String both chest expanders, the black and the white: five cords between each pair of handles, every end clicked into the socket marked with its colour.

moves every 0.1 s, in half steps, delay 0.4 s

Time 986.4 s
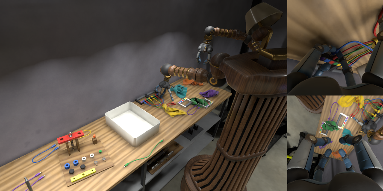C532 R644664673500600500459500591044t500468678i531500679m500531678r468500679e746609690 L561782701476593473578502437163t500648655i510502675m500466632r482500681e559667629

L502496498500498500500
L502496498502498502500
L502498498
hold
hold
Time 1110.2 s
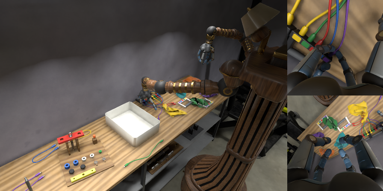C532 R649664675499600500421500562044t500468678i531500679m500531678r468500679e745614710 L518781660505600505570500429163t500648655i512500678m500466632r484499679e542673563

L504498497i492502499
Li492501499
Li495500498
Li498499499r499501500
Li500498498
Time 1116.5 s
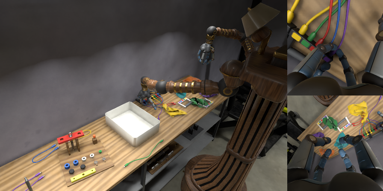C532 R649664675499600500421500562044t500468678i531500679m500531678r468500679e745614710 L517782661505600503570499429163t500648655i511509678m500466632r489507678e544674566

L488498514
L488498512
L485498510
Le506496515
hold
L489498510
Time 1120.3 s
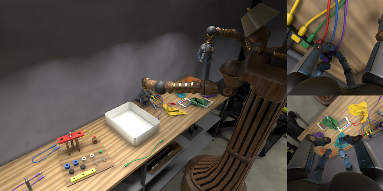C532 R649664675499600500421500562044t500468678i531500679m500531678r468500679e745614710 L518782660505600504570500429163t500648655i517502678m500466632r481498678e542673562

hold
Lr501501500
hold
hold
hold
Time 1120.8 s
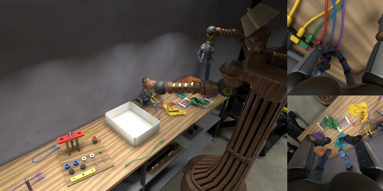C532 R649664675499600500421500562044t500468678i531500679m500531678r468500679e745614710 L520781659505600504570500429163t500648655i515499679m500466632r482499679e541672561

L500490498
L502478498
L505460493e492474499
L507448491
L508440489
L512442486
L510456488
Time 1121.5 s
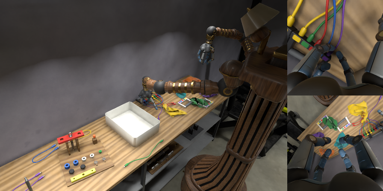C532 R648664675500600500421500562044t500468678i531500679m500531678r468500679e745614710 L520778658505600504570500429163t500648655i515500679m500466632r482500679e540671560

L505472491
L504486497
hold
hold
hold
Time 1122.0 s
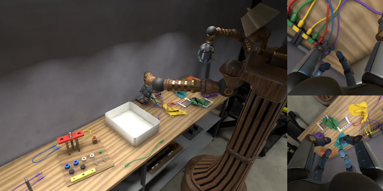C532 R649664675499600500421500562044t500468678i531500679m500531678r468500679e745614710 L522765656504600505570500429163t500648655i515500679m500466632r483500679e536662554

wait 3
L499498496
R497498496 L499498492 B500500499
R493498495500498500500 L496498488500498500500 B500500496
R491498493 L492498485 B500500494
R489500492500498500500 L489498479500496500500e497496494 B500500493
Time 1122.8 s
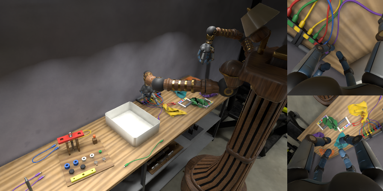C532 R649664675499600500421500562044t500468678i531500679m500531678r468500679e745614710 L522764656505600504570500429163t500648655i515500679m500466632r483500679e536662554

R486500490500496500500 L488500475 B500500492
R482498490500494500500 L486498472500496500500 B500500490
R480498489 L483498468500494500500 B500500488
R478498489500496500500 L481498464500494500500 B500500486
R474498488500494502500 L480498461500494500500 B501500485
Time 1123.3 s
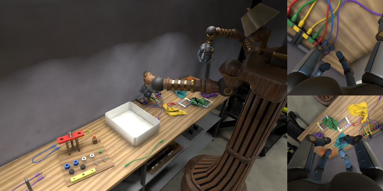C532 R648664675500600500421500562044t500468678i531500679m500531678r468500679e745614710 L522764655505600504570500429163t500648655i515500679m500466632r483500679e535661554

R472498486500492502500 L475498457500494500500e492496471 B501500484
R469500484500492500500 L475498453500494500500 B500500482
R469498484500492500500 L475498451500492500500 B500501481
R469498482502492500500 L472498448500490500500 B500501480
R465498481502492500500e456492502 L470498446500492500500 B500500479
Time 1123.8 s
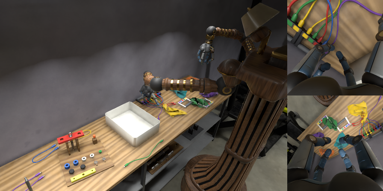C532 R648664675499600500421500561044t500468678i531500679m500531678r468500679e745613708 L522764655505600505570500429163t500648655i515500679m500466632r483500679e532660553

R463498481500492502500 L469498444500492500500 B500500478
R465498483500492502500 L469496444500492500500e490494461 B500500478
R463500483500490500500 L469498442498490500500 B500500477
R461500482500490500500 L469498440498490500500 B500500477
R461500482500490502500 L469500440500490500500 B500500476
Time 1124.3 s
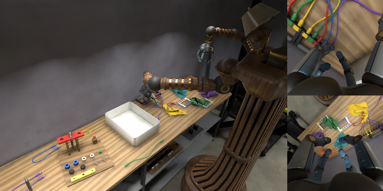C532 R648664674500600500421500562044t500468678i531500679m500531678r468500679e745612706 L521764655504600505570500429163t500648655i515500679m500466632r483500679e529660553

R463498481500490502500 L467498440500490500500e493498451 B500500476
R463498481500490502500 L469498440500492500500e492492459 B500500476
R463500481500492502500 L469496440500492500500 B500500477
R463498481500492500500e454498501 L469496440500490500500 B500500477
R463498481500490500500e454496501 L469498442498490500500 B500500477
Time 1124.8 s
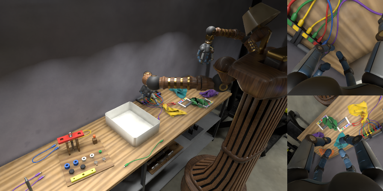C532 R648664675500600500421500561044t500468678i531500679m500531678r468500679e746612703 L521764655504600505571500429163t500648655i515500679m500466632r483500679e527658553

R465498481500490502500e456500501 L469498444498492500500 B501500477
R467500485500492502500 L472498446500492500500 B501501478
R467500485500492500500 L472498448500492500500 B500501479
R467498485500492500500 L474498449500492500500 B500500480
R471496484500492502500 L477496451500492500500 B500500482
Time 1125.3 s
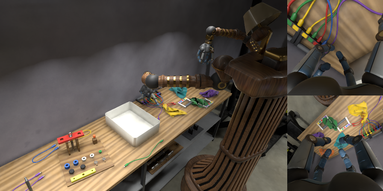C532 R648664674500600500421500561044t500468678i531500679m500531678r468500679e748611699 L521764655504600505571500429163t500648655i515500679m500466632r483500679e524656553

R476498485500492502500 L477496455500492500500e497498468 B500500483
R476500487500494502500 L478498459498494500500e498498474 B500500483
R476500489500494500500 L480498462498494500500e498498476 B500500484
R478500489500494500500 L483498466500494500500e498500476 B500500486
R482498488 L483498468500494500500e499498478 B500500488
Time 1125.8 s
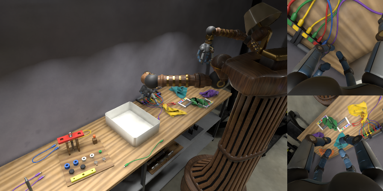C532 R647664674500600500421500561044t500468678i531500679m500531678r468500679e749611695 L521764655504600505571501429163t500648655i515500679m500466632r483500679e523656553

R486498490500496502500 L488498471 B500500490
R489498492 L491496477500498500500 B500500492
R491498493500498500500 L493496483500498500500 B500500493
R495498495500498500500 L494498487500498500500 B500500494
R497500496 L497498490500498500500 B500500496
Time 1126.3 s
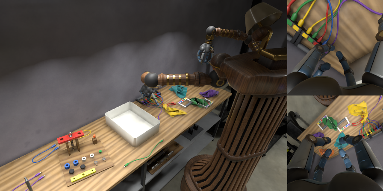C532 R648664675500600500421500562044t500468678i531500679m500531678r468500679e749611692 L521764655504600505571500429163t500648655i515500679m500466632r483500679e523654555

L499498494
hold
hold
L504496497500502500500
L505492495500510500500
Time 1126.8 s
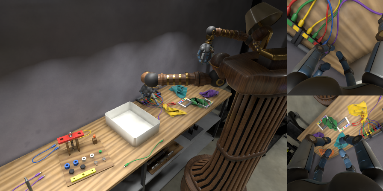C532 R648664675500600500421500562044t500468678i531500679m500531678r468500679e750611691 L522764655505600505570500429163t500648655i515500679m500466632r483500679e523654555

L507484491500522500500
L513474482500540502500
L518464473500558502500e498476486
L520458469500568500500e498470486
L522458468498572500500e498468486
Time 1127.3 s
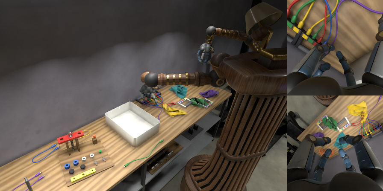C532 R648664675500600500421500562044t500468678i531500679m500531678r468500679e750611691 L522763655505600504566500425163t500648655i515500679m500466632r483500679e523654554

L522462468498574502500e498468488
L521462467498576502500e498470486
L523466466498574500500e500478484
Re496498501 L523470466498574500500e502480484
L523476464500574500500e501480482
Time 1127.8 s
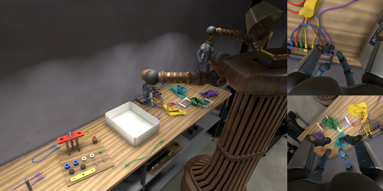C532 R648665675500600500421500562044t500468678i531500679m500531678r468500679e750611691 L527754647505600502512501401163t500648655i515500679m500466632r483500679e522646549

L525482462500574500500e502480484
Re494504501 L525486462500574500500
L525490462500574500500
L525496462500574500500e503488479
L525498462500574502500e504484483
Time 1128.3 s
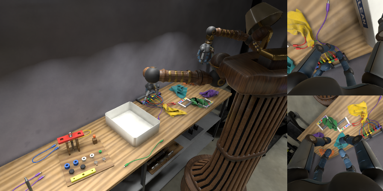C532 R648665675500600500421500562044t500468678i531500679m500531678r468500679e750611691 L532746638503600499442501418163t500648655i515500679m500466632r483500679e522638542

L527504462500574502500e503492481
L525508462500574500500e503496481
L523516464500576500500e502500484
L523522464500574500500e502502486
L523526464500574500500e502502488
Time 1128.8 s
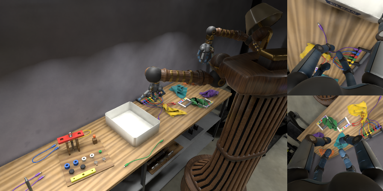C532 R648665675500600500421500562044t500468678i531500679m500531678r468500679e750612691 L538745627501600498403500478163t500648655i515500679m500466632r483500679e523633534

L523530466500574500500e501504492
L522536468500574498500e499508494
L520542469500574498500e499512496
L520546469502574500500e500512500
L518544469502574500500e499504506
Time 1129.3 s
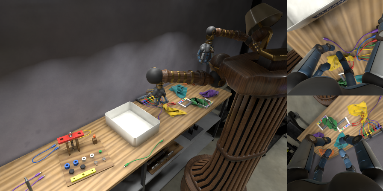C532 R648665675500600500421500562044t500468678i531500679m500531678r468500679e750612691 L544751617499600498413500549163t500648655i515500679m500466632r483500679e524632528

L518542471500570500500e497506508
L518540473500562500500e497508508
L513528480500546500500e497504508
L508514487500528500500
L505506493500512500500
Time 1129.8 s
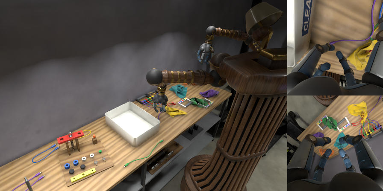C532 R648664675500600500421500562044t500468678i531500679m500531678r468500679e750611691 L549763609499600499467500594163t500648655i515500679m500466632r483500679e524633527

hold
L502498500500500500500
hold
hold
hold
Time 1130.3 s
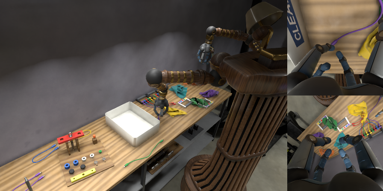C532 R648664675500600500421500562044t500468678i531500679m500531678r468500679e750611691 L551770606500600500498500600163t500648655i515500679m500466632r483500679e524634528

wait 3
L504498499
L506498499
hold
L502498500
hold
Li505500500r498500500
hold
hold
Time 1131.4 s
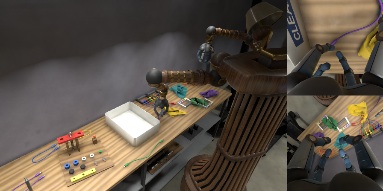C532 R648664675500600500421500562044t500468678i531500679m500531678r468500679e750611691 L552770606500600500498500600163t500648655i515500679m500466632r483500679e524635529

Li502500500
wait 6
L500508500
L496520501
L492532501502498500500
L492540501
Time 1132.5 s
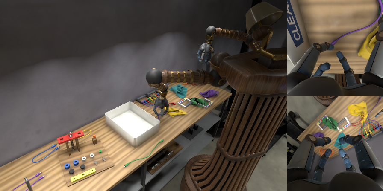C532 R648664675500600500421500562044t500468678i531500679m500531678r468500679e750611691 L552770606500600500498500600163t500648655i519500679m500466632r481500679e524635529

L496538501500498500500
L498530500
L500520500
L502510500
L504504499
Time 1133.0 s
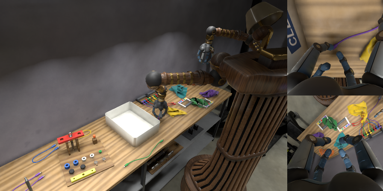C532 R648664675500600500421500562044t500468678i531500679m500531678r468500679e750611691 L550777607500600500497500600163t500648655i519500679m500466632r481500679e524640530

hold
L504502497i501501500r499500501
Li502501501r498500502
Lr497500502
Lr496499502
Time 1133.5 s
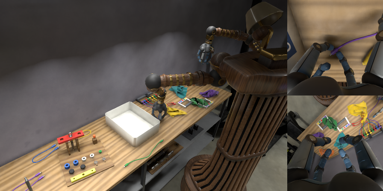C532 R648664675500600500421500562044t500468678i531500679m500531678r468500679e750611691 L549782607500600500497500600163t500648655i519500679m500466632r481500678e523644531

Lr495499502
hold
hold
Li487500495r513500495
hold
hold
Lr508500496
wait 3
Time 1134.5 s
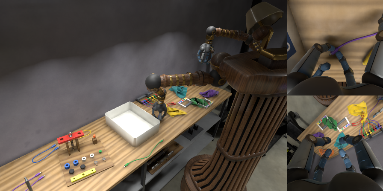C532 R648664675500600500421500562044t500468678i531500679m500531678r468500679e750611691 L549782607500600500497500600163t500648655i515500677m500466632r486500677e523645531

hold
hold
L502492500
L502484500
L504478499
L504478497
L502486498
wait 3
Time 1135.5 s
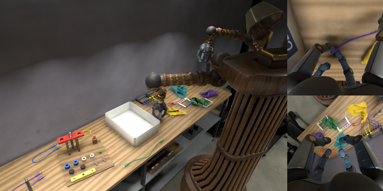C532 R648664675500600500421500562044t500468678i531500679m500531678r468500679e750611691 L549779607500600500497500600163t500648655i515500678m500466632r486500678e523642530

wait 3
L507486503500494500500
L510472511500488500500
L513456520500480500500
L518444528500470500500
L521440531500466500500
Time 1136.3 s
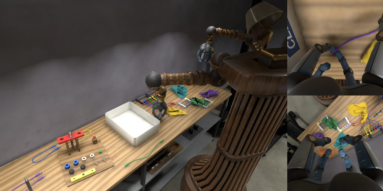C532 R648664675500600500421500562044t500468678i531500679m500531678r468500679e750611691 L549778607500600500497500600163t500648655i515500678m500466632r486500678e523641530

L521444533500466500500
L523452533500464500500
L521458533500464500500
L519462534500464500500
L519464534500464500500
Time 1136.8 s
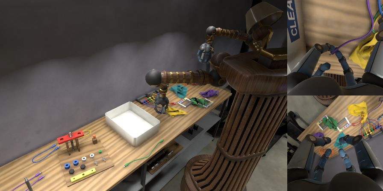C532 R648664675500600500421500562044t500468678i531500679m500531678r468500679e750611691 L553766613500600500474500597163t500648655i515500678m500466632r486500678e523637531

L521468535500464500500
L520470538500464500500
L518474540502464500500
L516478542502464500500
L515482544500464500500
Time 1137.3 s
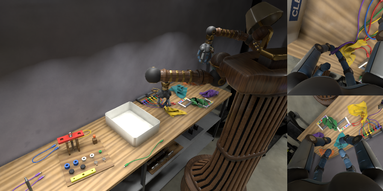C532 R648664675500600500421500562044t500468678i531500679m500531678r468500679e750611691 L558754623500600500442500581163t500648655i515500678m500466632r486500678e523636537

L515486546500464500500e500508555
L515488546500466500500
L513486547500466500500
L513488547500464500500
L513494549502464500500
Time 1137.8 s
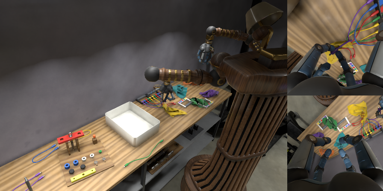C532 R648664675500600500421500562044t500468678i531500679m500531678r468500679e750611691 L562748634500600500417500556163t500648655i515500678m500466632r486500678e522638546

L511498549502464500500
L510500551500464502500
L510502553500464502500e509512559
L510504553502464500500
L508506551502464500500
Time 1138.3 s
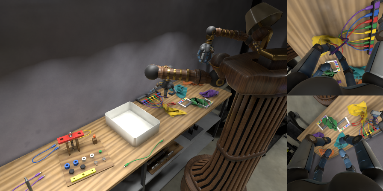C532 R648664675500600500421500562044t500468678i531500679m500531678r468500679e750611691 L565746648500600500403500524163t500648655i515500678m500466632r486500678e522641559

L508508551502464502500
L506508554502464502500
L504510556500464500500e516520556
L504514556500464500500e519518558
L502518556502464502500
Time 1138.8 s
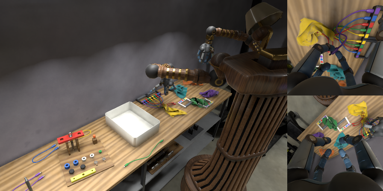C532 R648665675500600500421500562044t500468678i531500679m500531678r468500679e750611691 L567747663500600500401500488163t500648655i515500678m500466632r486500678e524645572

L500520557502464502500
L498522557502466500500
L496526557502464500500
L492528558502464502500e528528554
L493530560505466503500e531522558
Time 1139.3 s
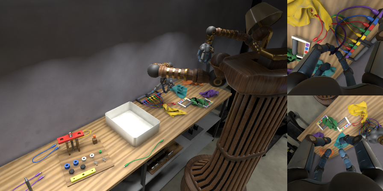C532 R648664675500600500421500562044t500468678i531500679m500531678r468500679e750611691 L567751679500600500411500454163t500648655i515500678m500466632r486500678e529651586

L493532560507468507500
L490538554510474513500
L487542548515480518500
L484542545517486522500
L487538536517490522500e522518529
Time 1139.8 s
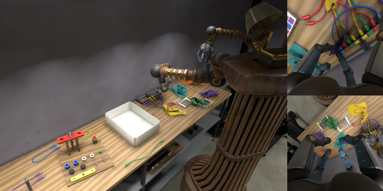C532 R648664675500600500421500562044t500468678i531500679m500531678r468500679e750611691 L565760698499600501435500424163t500648655i515500678m500466632r486500678e537660603

L493530521513496516500e518512524
L497520508507500509500
L500508502
hold
hold
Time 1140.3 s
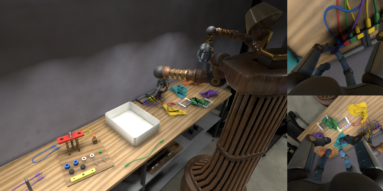C532 R648664675500600500421500562044t500468678i531500679m500531678r468500679e750611691 L560772710483598511448500415163t500648655i515500678m500466632r486500678e543665610

hold
hold
hold
L502498498500498500500
hold
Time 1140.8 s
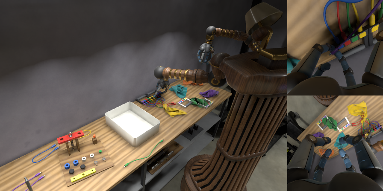C532 R648664675500600500421500562044t500468678i531500679m500531678r468500679e750611691 L560774711480597513447501415163t500648655i515500678m500466632r486500678e543665610

hold
hold
L504500499500498500500
L506504499500496502500
L506504499
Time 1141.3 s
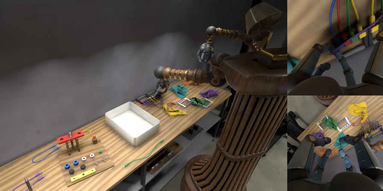C532 R648664675500600500421500562044t500468678i531500679m500531678r468500679e750611691 L560774711480597513448501415163t500648655i515500678m500466632r486500678e543666610

L504504499501498504500
L502502498
L502502498503500504500
L502504498
L502504498
L502504498500500502500
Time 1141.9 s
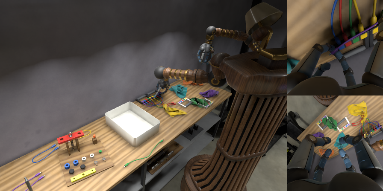C532 R648664675500600500421500562044t500468678i531500679m500531678r468500679e750611691 L560776712478597513450500413163t500648655i515500678m500466632r486500678e544666611

hold
L502504498
hold
hold
L502506498
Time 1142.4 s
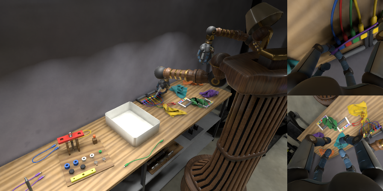C532 R648664675500600500421500562044t500468678i531500679m500531678r468500679e750611691 L560776711476596514450500413163t500648655i514500677m500466632r486500678e544667611

hold
L502506498
hold
hold
L502508498
hold
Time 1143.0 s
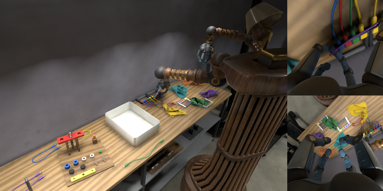C532 R648664675500600500421500562044t500468678i531500679m500531678r468500679e750611691 L560776711476596514450500413163t500648655i514500677m500466632r485500678e544667611

hold
L502510498
hold
hold
hold
Li492499499r508499499
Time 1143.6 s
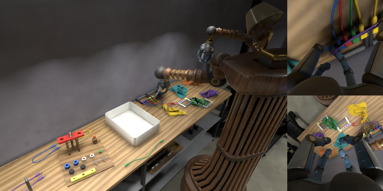C532 R648664675500600500421500562044t500468678i531500679m500531678r468500679e750611691 L560776712476596514450500413163t500648655i513500677m500466632r485500678e544667611

hold
Li492499499r508498499
Li492499499r508498499
Li491499497
Li489500495r510498497
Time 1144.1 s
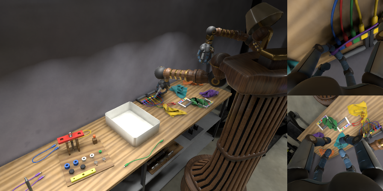C532 R648664675500600500421500562044t500468678i531500679m500531678r468500679e750611691 L560777712476596514450500413163t500648655i514500679m500466632r485500679e544667611

hold
hold
hold
Li487501492r514500492
Li486501492
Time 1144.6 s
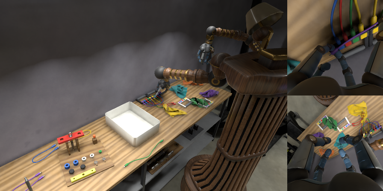C532 R648664675500600500421500562044t500468678i531500679m500531678r468500679e750611691 L560776712476596514450500413163t500648655i515500682m500466632r486500681e544667611

hold
Li486500493
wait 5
L503506495
L503500495
L503494495
L503486495
L502482498
L502484498
L504490499
hold
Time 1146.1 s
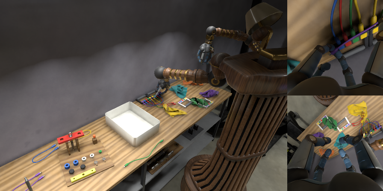C532 R648665675500600500421500562044t500468678i531500679m500531678r468500679e750611691 L560776711476596514450500413163t500648655i515500681m500466632r486500680e544667611

L502498500
hold
hold
hold
hold
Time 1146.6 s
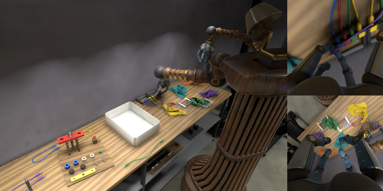C532 R648664675500600500421500562044t500468678i531500679m500531678r468500679e750611691 L560773711476596514450500413163t500648655i515500681m500466632r486500680e543665611

Li485500492r516500491
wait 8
L504496497500490500500
L507496495502480498500e510506513
L511498492501472496500e510506511
L511498490499466496500
L511498490499464496500
